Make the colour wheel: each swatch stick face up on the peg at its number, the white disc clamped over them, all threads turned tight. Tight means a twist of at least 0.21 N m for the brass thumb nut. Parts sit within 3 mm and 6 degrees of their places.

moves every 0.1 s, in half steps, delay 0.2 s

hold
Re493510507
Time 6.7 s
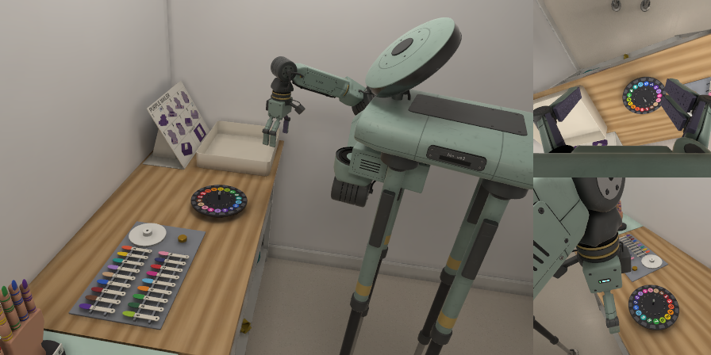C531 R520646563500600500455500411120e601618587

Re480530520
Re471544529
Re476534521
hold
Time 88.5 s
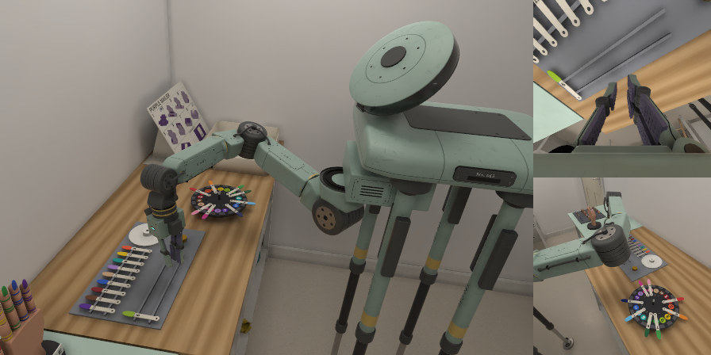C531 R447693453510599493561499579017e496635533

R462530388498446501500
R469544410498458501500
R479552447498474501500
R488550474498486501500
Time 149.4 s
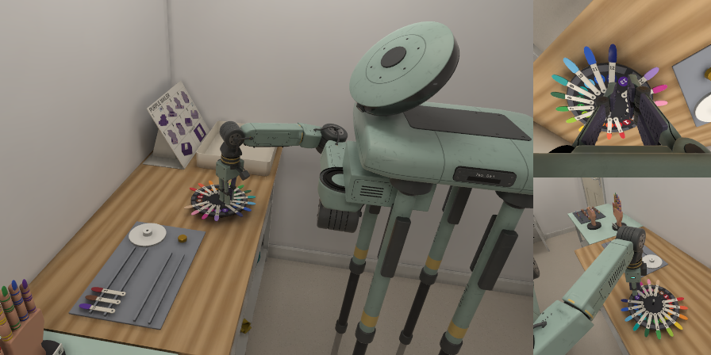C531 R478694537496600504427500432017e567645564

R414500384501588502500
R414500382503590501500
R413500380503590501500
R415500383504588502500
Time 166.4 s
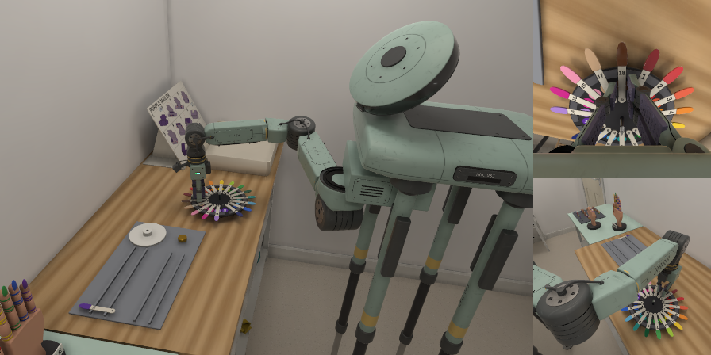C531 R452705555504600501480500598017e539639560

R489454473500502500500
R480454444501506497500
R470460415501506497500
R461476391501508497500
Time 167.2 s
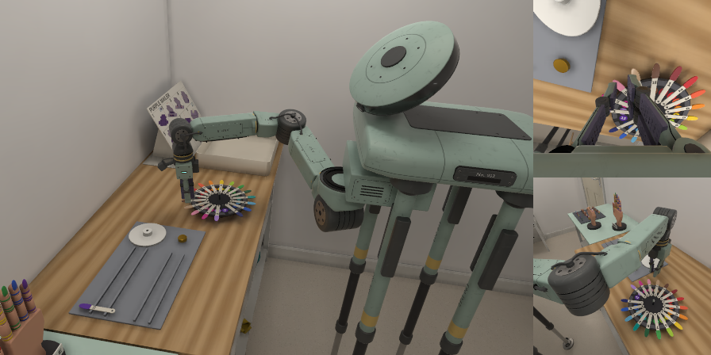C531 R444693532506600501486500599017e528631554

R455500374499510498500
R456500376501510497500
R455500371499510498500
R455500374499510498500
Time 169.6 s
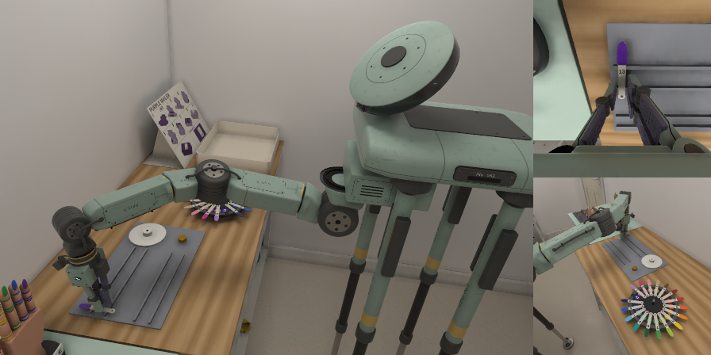C531 R407708427513599498515500599017e472644481

R500504500
hold
hold
R500502500500500500493
hold
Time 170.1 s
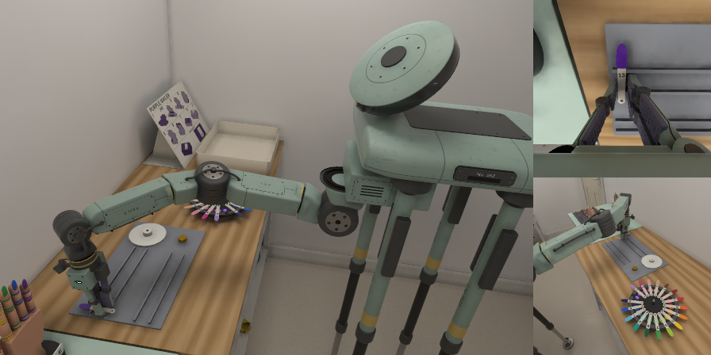C531 R407710427513599498515500599017e472646481

hold
hold
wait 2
R500492500
R501478502500498500500
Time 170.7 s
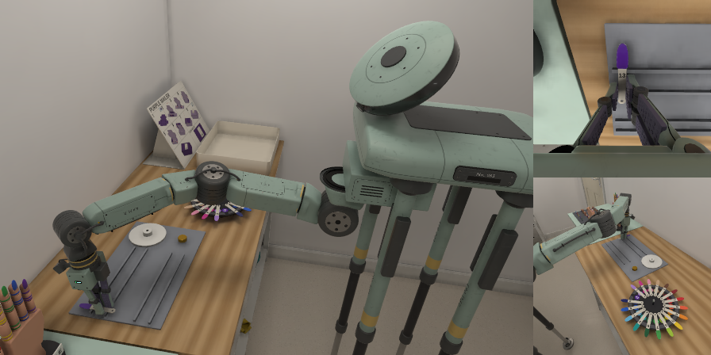C531 R407710427513599498515500599012e472646481

R507456510500494500500
R515440523500488500500
R532436551500474500500
R546440577501460502500
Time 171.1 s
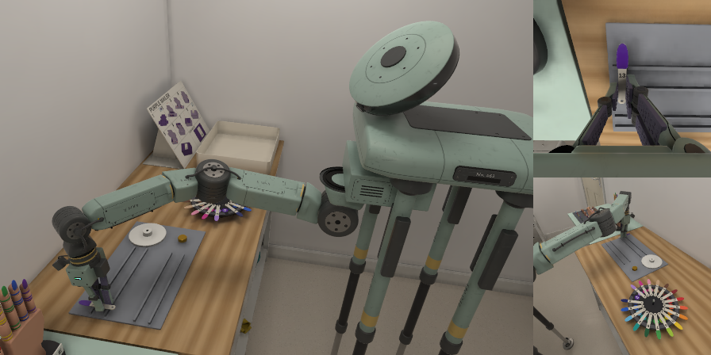C531 R408706428513599498513500599012e473643482

R559458600499448503500
R569478610498442501500
R571492618500438500500
R571498618500438500500
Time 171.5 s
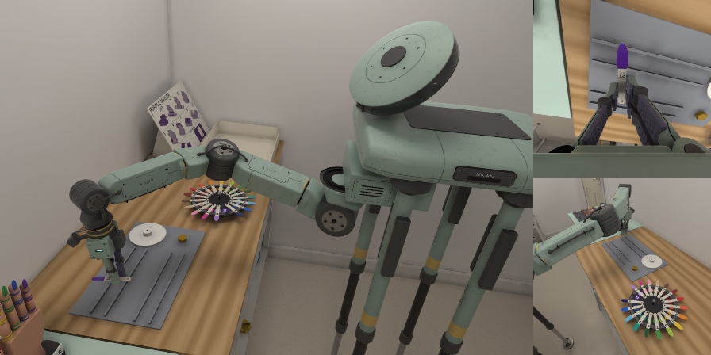C531 R415695439512599501493500600012e478634500

R573500617498438501500
R574502619498436501500
R572500615497438499500
R570502617499438498500
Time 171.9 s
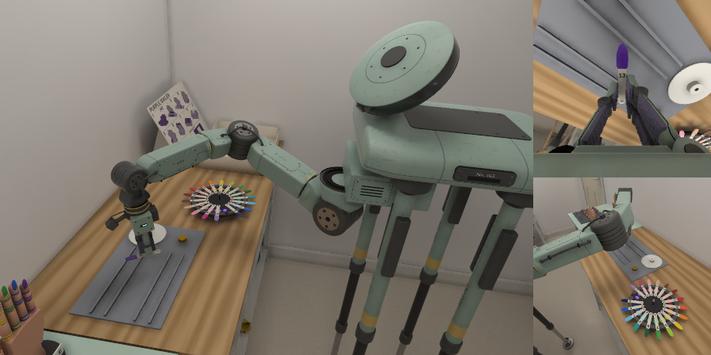C531 R429693463509599505451500587012e492631525

R572502620499438498500
R573502617498438501500
R572500615497438499500
R570500617497438499500
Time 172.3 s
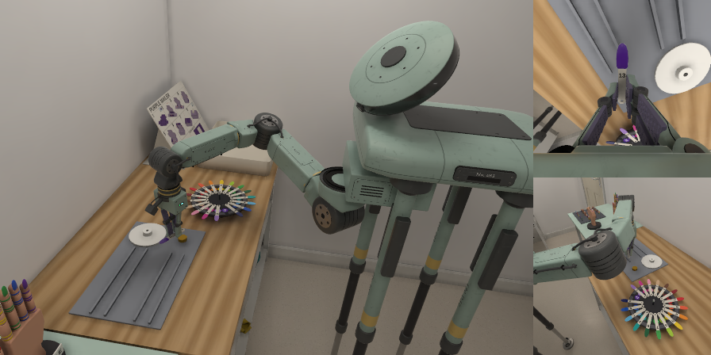C531 R446693491504600507415500553012e512631545

R569502615497438499500
R573502617499438498500
R570500612499440498500
R568502609499442498500
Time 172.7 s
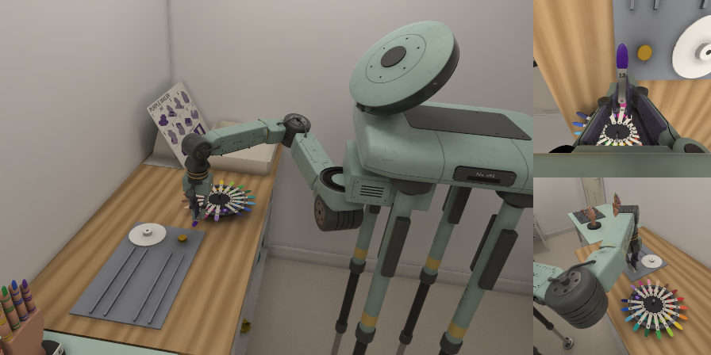C531 R459693512500600506401499517012e537637559

R555504590499452498500
R542510566499464498500
R522522536499478498500
R508532516
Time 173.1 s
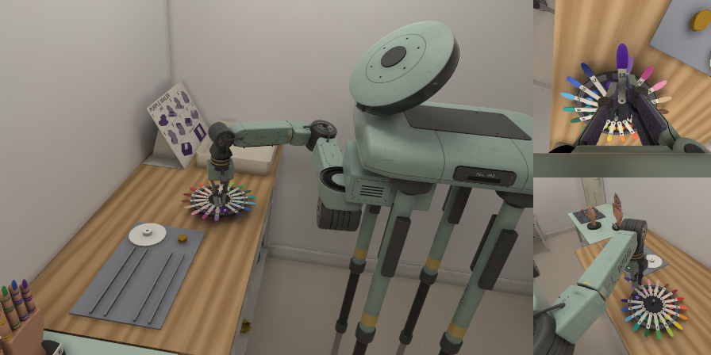C531 R474694536498600504404499472012e560643564

R502538503502498499500
R501536502
R500526500
R500516500
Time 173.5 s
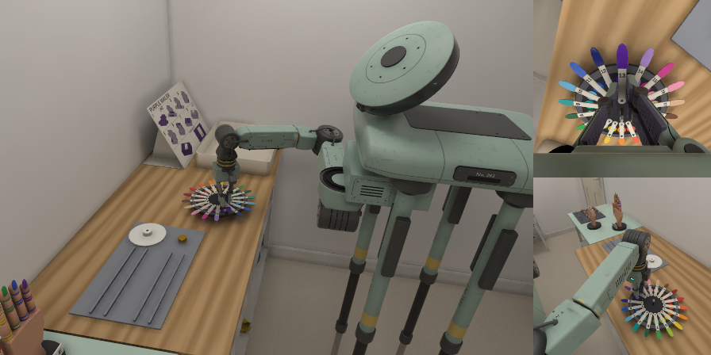C531 R477698541498600503407500463012e564647565

hold
R500502500
hold
hold
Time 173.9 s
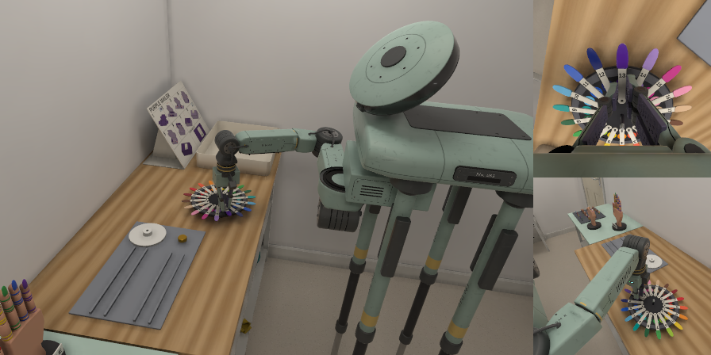C531 R477703542499600504407500463012e564649565

R499504498
R499508498
R499510498
R500508500
hold
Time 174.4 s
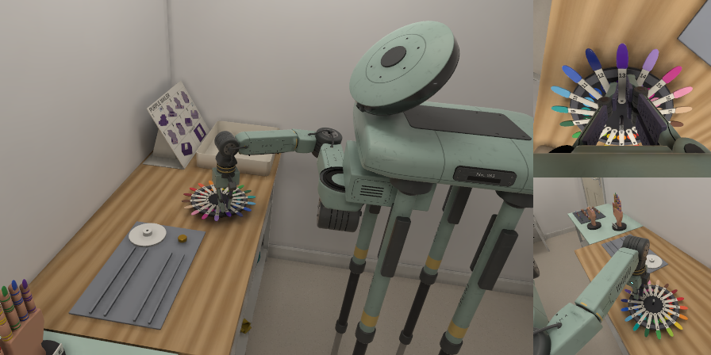C531 R477704541499600504407500463012e564649565

hold
R500500500500500500505
hold
hold
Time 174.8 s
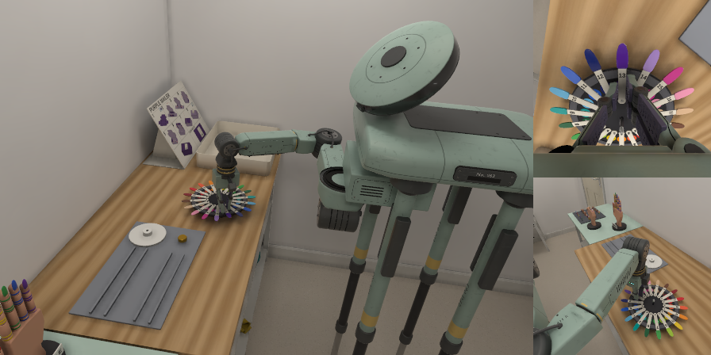C531 R477705541499600504407500463012e564650565

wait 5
R499502498
hold
hold
R502494499500500500524
R500484500
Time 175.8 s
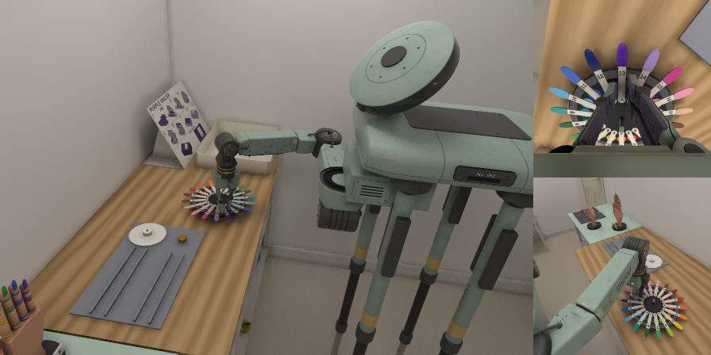C531 R477705541499600504407500463017e564650565

R499468498
R492456496500506500500
R478454488500522500500
R460462479500540500500
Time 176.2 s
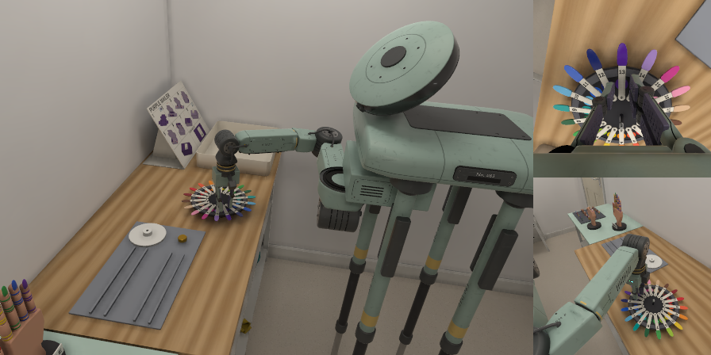C531 R477702541499600504407500463028e564648565

R436476466497562499500
R418490456497580499500
R409498450498588501500e399482481
R408500448498592501500e400486475
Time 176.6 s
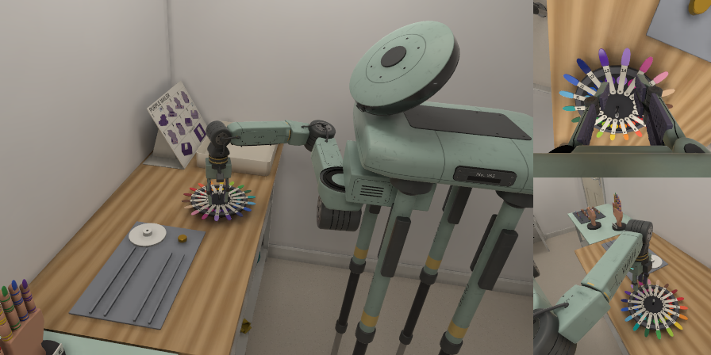C531 R471694538499600504402500482041e554642564

R405500448498594501500e400486468
R405500448499594503500
R404500446499594503500
R405500448499594503500
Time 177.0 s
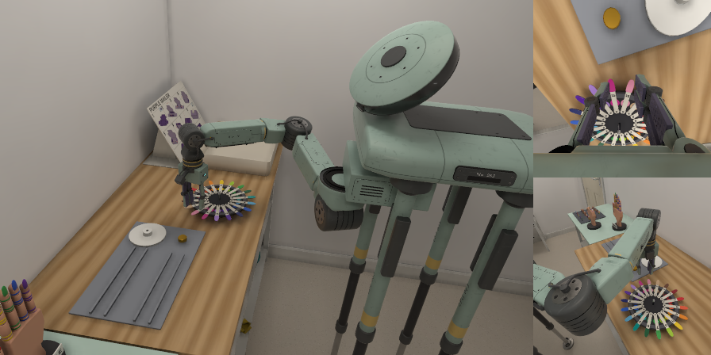C531 R452693527502600502410501544041e533638558

R405506448499594503500
R407512451501590504500
R418524456501580504500
R435536464501566504500
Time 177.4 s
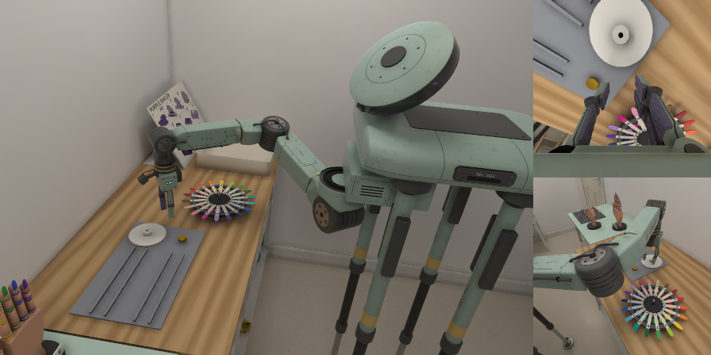C531 R430694515502600500464501593041e513636548

R458544477501544502500
R479542490501522502500
R492530498
R498516501
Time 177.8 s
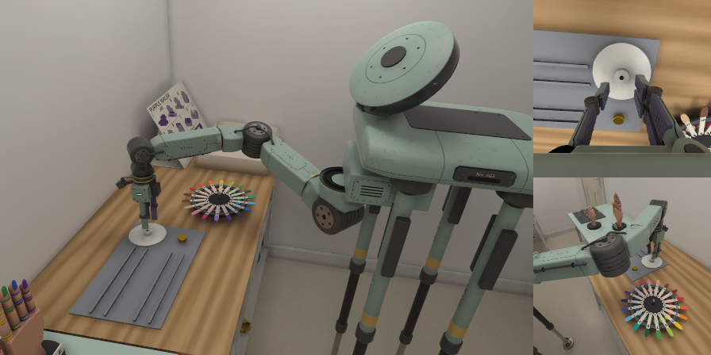C531 R417700507501600500511500599041e501638539

R501506502
hold
R500502500
hold
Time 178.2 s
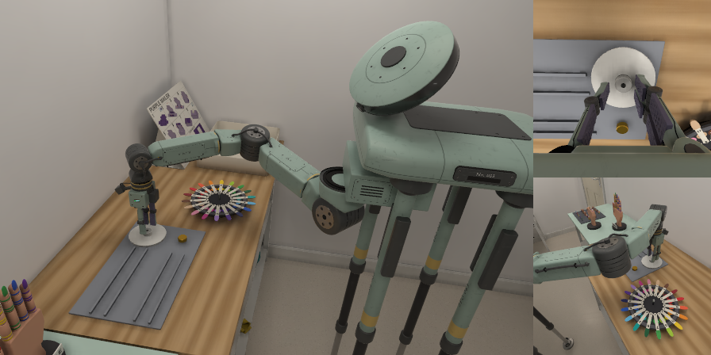C531 R416704507500600500514500599041e500640539

R500502500
R501506502
R502514503
R502520503
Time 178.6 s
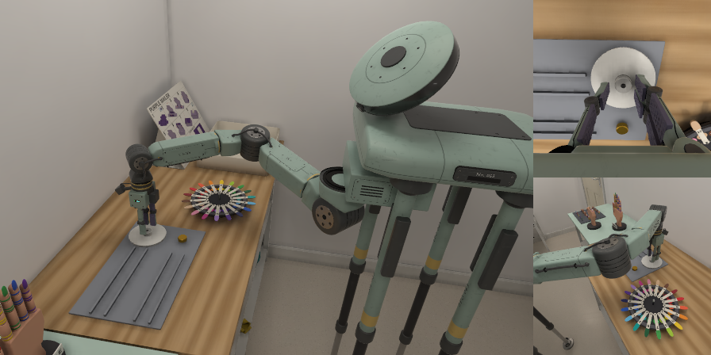C531 R416705507500600500514500599041e500640539

R501522502
R500518500
R499512498
R499506498
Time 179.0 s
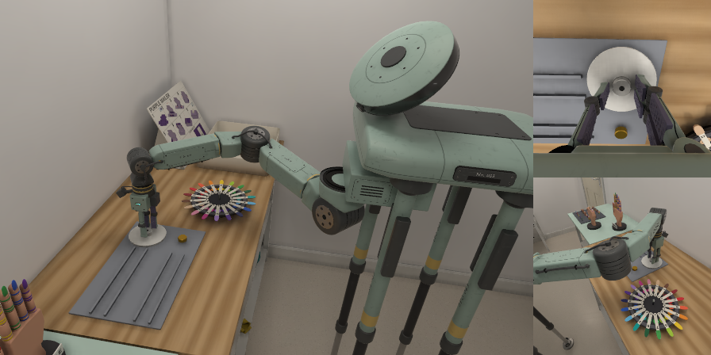C531 R416708507500600500514500599041e500642539

hold
R500502500
hold
R500502500500500500490
R500502500500500500490
R500502500500500500490
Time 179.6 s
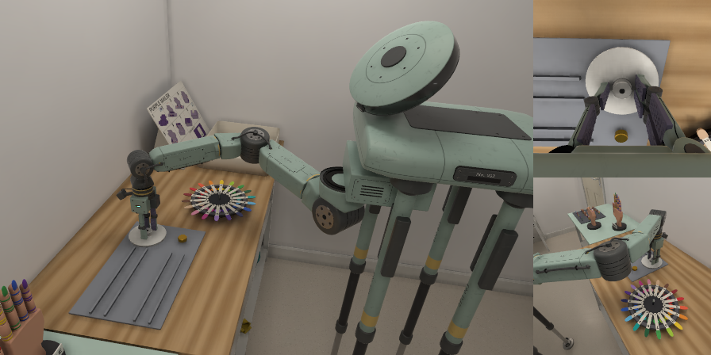C531 R416710507500600500514500599041e500643539

R500502500500500500489
hold
hold
hold
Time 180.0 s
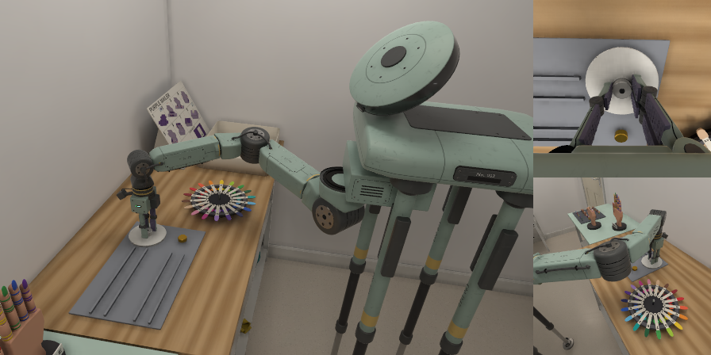C531 R416710507500600500514500599029e500643539

hold
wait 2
R500492500
R500478500
R502456503
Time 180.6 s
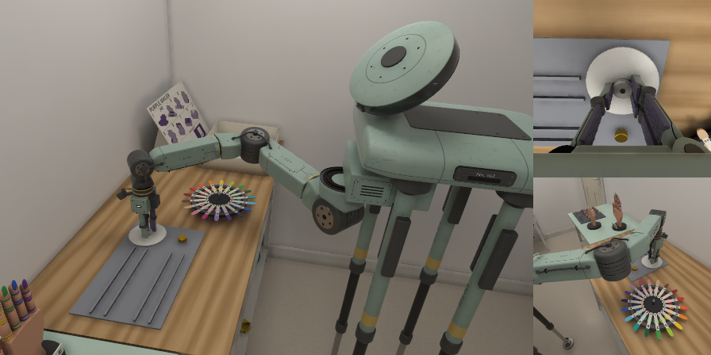C531 R416710507500600500514500599028e500643539

R507438507
R525430524
R545434542
R571448568
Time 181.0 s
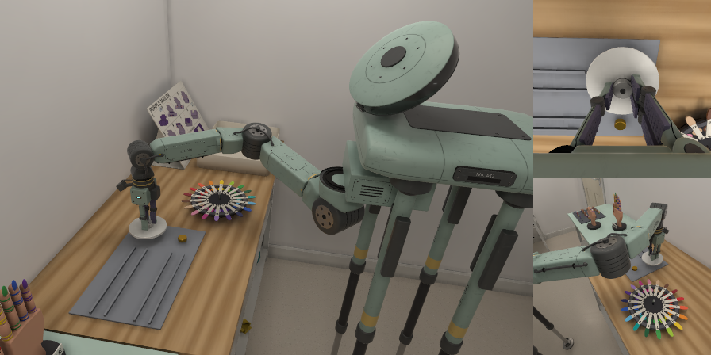C531 R417700508500600500514500599028e501639539

R590466584
R599486595
R604494599
R606500598
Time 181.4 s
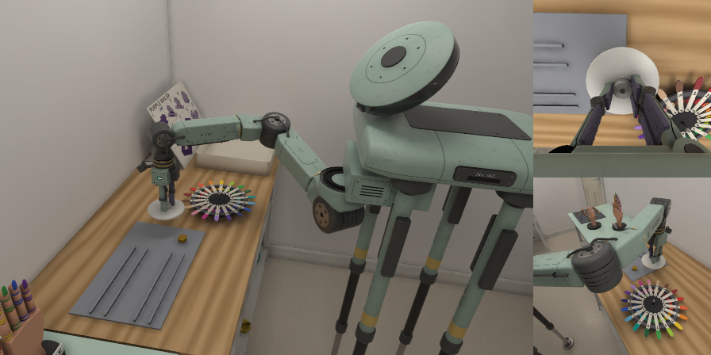C531 R432691523499600500514500599028e516632548

R606502598
R604502599
R597502592
R580502577
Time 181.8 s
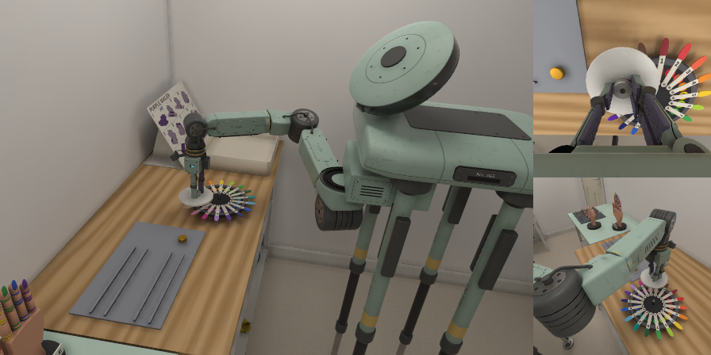C531 R454691543499600500514500599028e540631558

R560504558e560514508
R534508533
R514512514
R504514502
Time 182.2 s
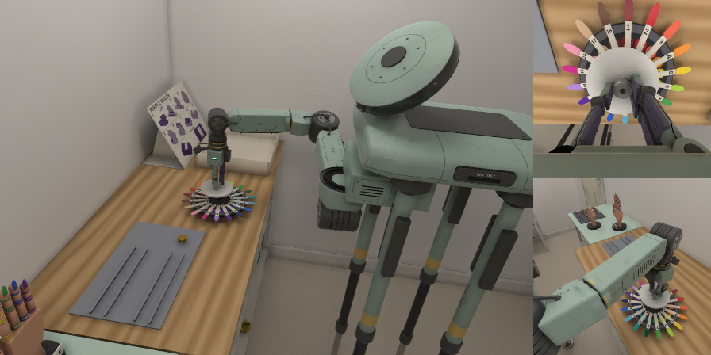C531 R469691558500600500514500599028e558633562

R500512500
R500510500
hold
R500502500
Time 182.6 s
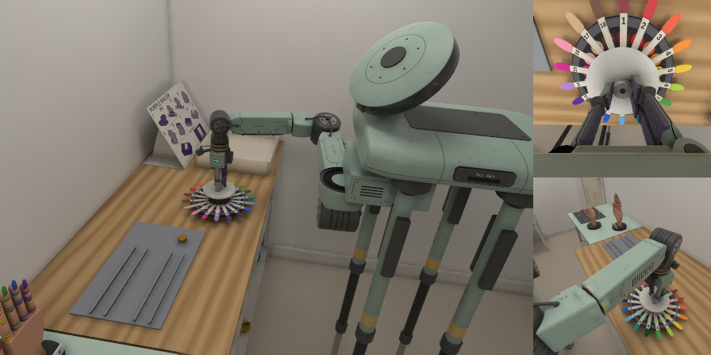C531 R470694558500600500514500599028e560635562

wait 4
R500502500
R500508500
R500512500
R500512500
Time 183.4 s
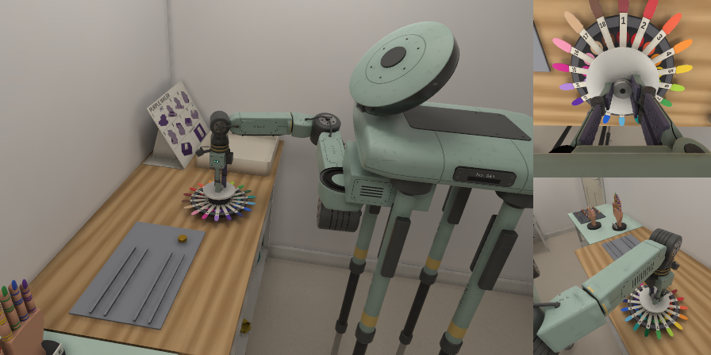C531 R470694559500600500514500599028e560635562

R500510500
R500512500
R500512500
R499512498
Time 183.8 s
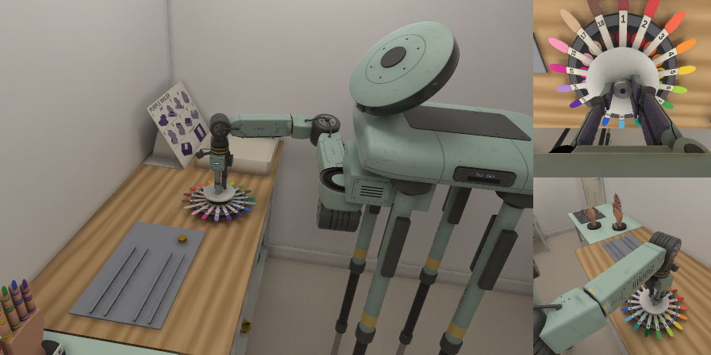C531 R470697559500600500514500599028e560636562

R499512498
R500512500
R501512502
R501514502
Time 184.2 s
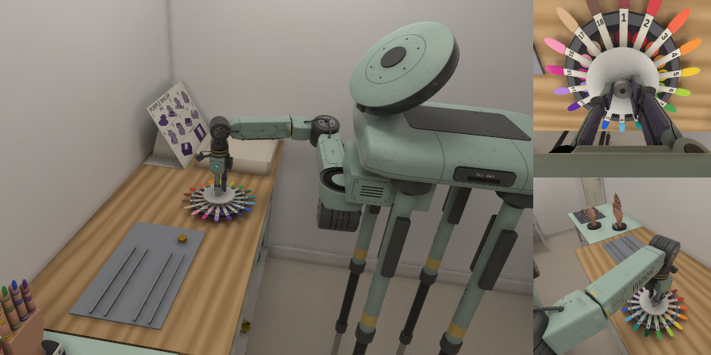C531 R470699558500600500514500599028e560637563

R500500500
hold
hold
hold
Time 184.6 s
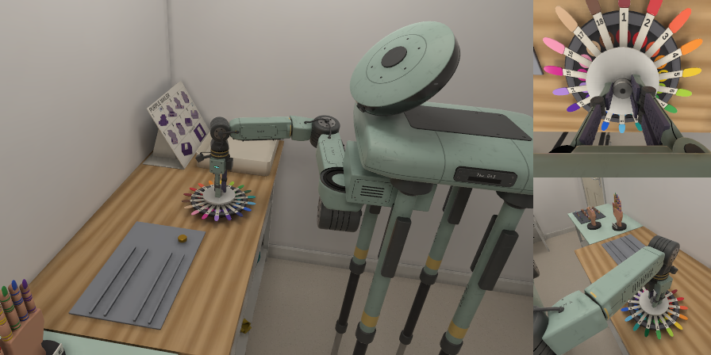C531 R470700558500600500514500599028e560638563

hold
R501500502
hold
R501498502498502501500
R501498502
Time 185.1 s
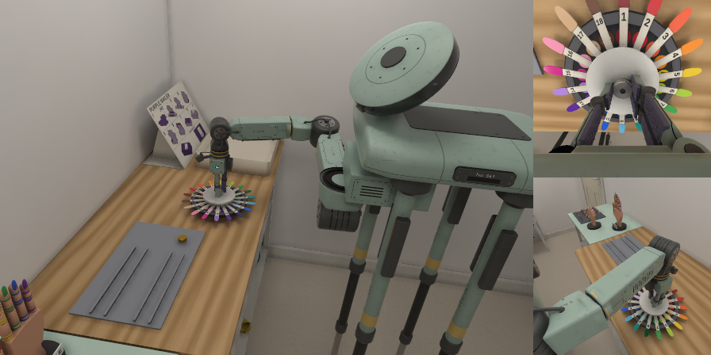C531 R470700559500600500514500599028e560637563

R501502502497500499500
R501508502
R501512502
R501514502
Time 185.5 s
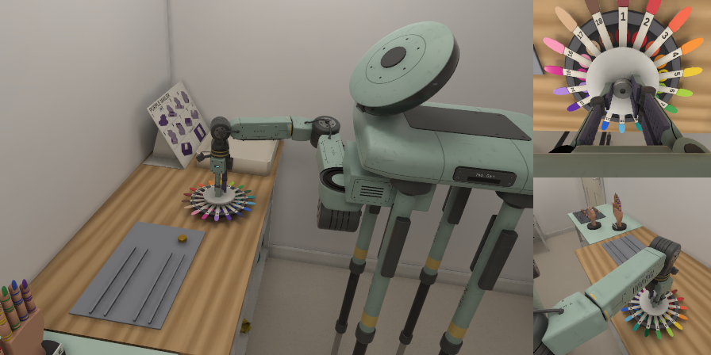C531 R470700559499600499514501599028e561638563

R501514502503500501500
R501512502
R501506502502500499500
R501502502
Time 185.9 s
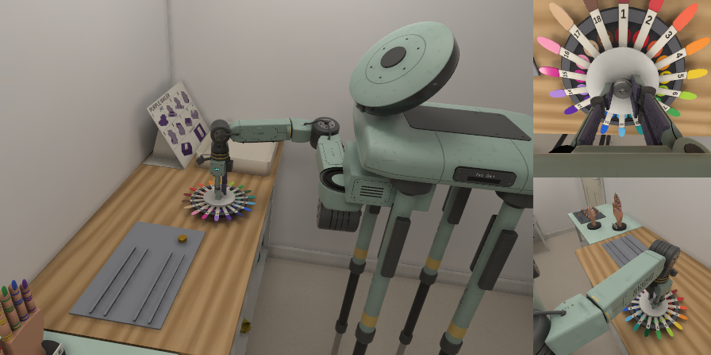C531 R470703559500600499514501599028e561639563

hold
hold
R501502502500500500510
R501502502500500500509
hold
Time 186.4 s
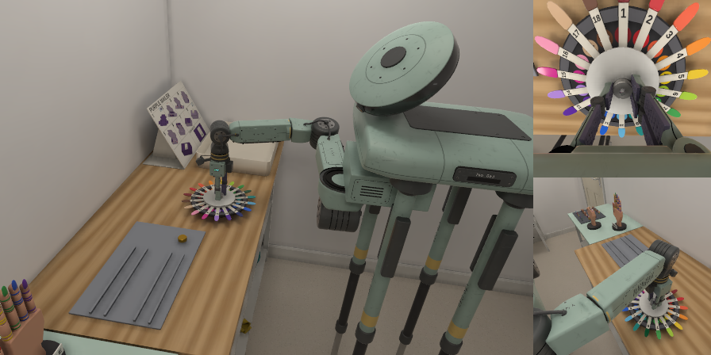C531 R470703559500600499514501599028e560639563

hold
hold
hold
R500494500500502500504
R500486500
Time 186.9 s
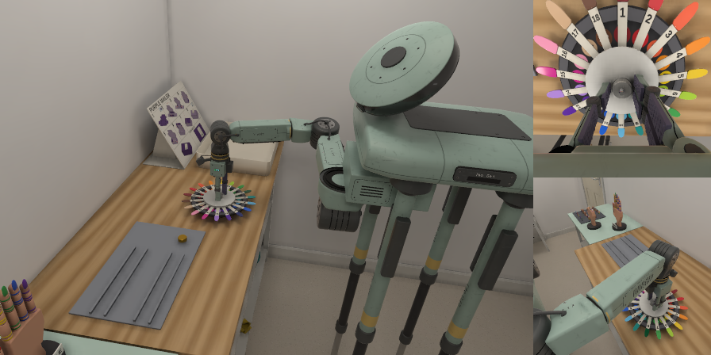C531 R470703559500600500514500599037e560639563

R499472498500498500500
R497462495500492500500
R489460481500478500500
R482466462500462500500
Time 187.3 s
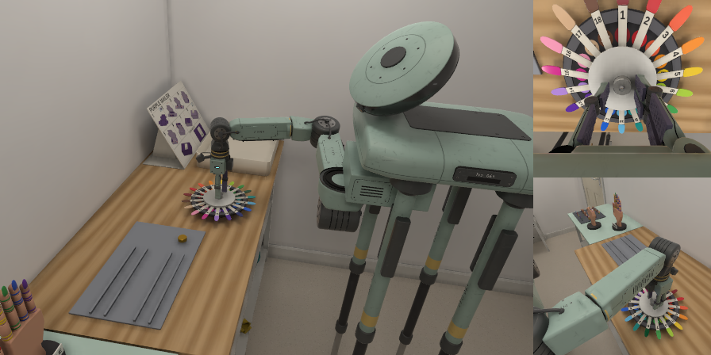C531 R470699559500600500513500599041e561638563

R473480441500442500500
R468492427500426500500
R463498419500416500500
R461500416500414500500
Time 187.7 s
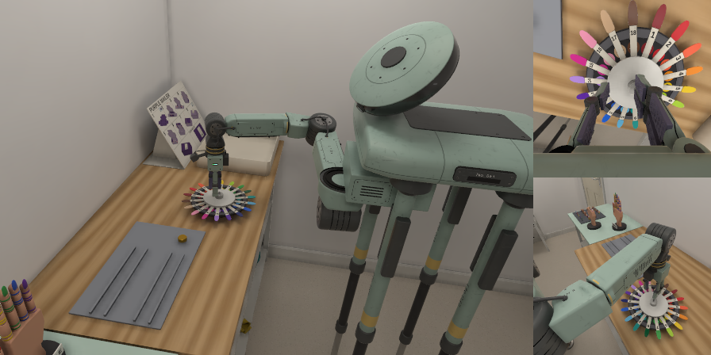C531 R467693552500600500488500599041e557635562

R460500414500414500500
R461500413500412500500
R461500413500410500500
R462502415498412501500
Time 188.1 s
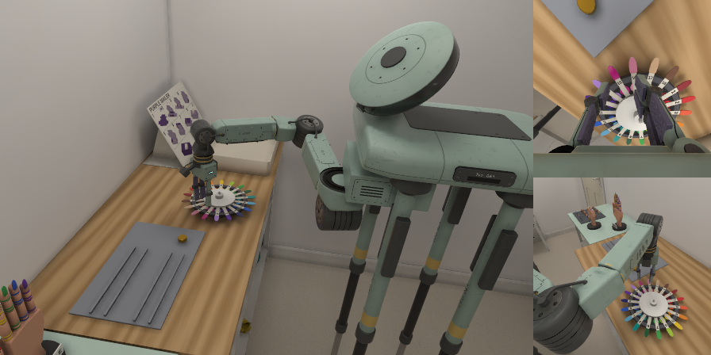C531 R459693534500600500434500575041e545637561

R461506416498414501500
R462512417500414500500
R467526428500424500500
R475540440498440501500
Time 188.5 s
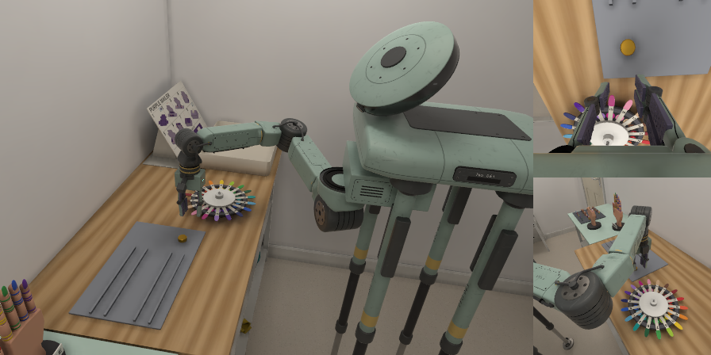C531 R450694514500600500401500513041e531640558

R482548462498462501500
R491544479500480500500
R498532494500492500500
R500518500
